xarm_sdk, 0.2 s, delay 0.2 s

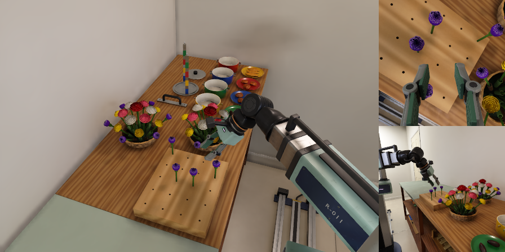R 384 492 124, -16 56 -81, 80 56 23, 37. Camera -258 335 773, 73 25 -64, 33 -94 1
arm.set_servo_cartesian([384.3, 491.5, 124.3, 164.3, -32.6, 133.7])
arm.set_gripper_position(329)

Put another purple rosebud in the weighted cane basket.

arm.set_servo_cartesian([322.7, 522.1, 93.5, 179.8, -33.0, 120.4])
